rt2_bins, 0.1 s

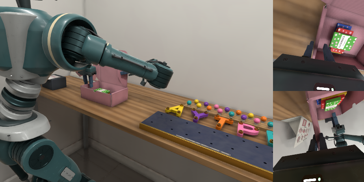R 520 -101 165, 3 94 -35, -100 2 -1, 8. L 423 87 73, 13 -1 -99, -3 -100 1, 33. Base. Camera -376 -691 408, 83 46 -31, 50 -86 7

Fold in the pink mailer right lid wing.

0 128 128 128 128 128 128 237 131 137 142 123 131 128 86 128 128 128
